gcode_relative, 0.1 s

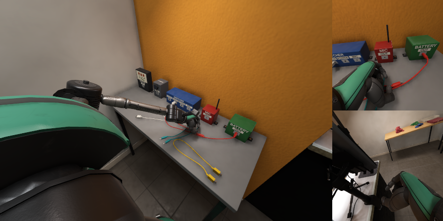R 610 -401 240, 77 -13 -63, -28 -95 -15, 10, tips 15 29 124, 15 65 125, 7 44 74, -10 40 66, -21 39 60. L 518 253 36, 13 -48 -87, -97 -26 0, 11, tips 18 -28 107, 17 -65 108, 6 -43 74, -10 -40 66, -21 -39 60. Base. Head 43 38. Camera 84 60 553, 55 54 -64, 69 -73 -3

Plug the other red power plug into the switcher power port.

T1 G91 G1 X0.0 Y0.0 Z0.0 A0.0 B0.0 C0.0 S10.3
T2 G91 G1 X8.3 Y-11.9 Z-3.7 A0.0 B0.0 C0.0 S11.0
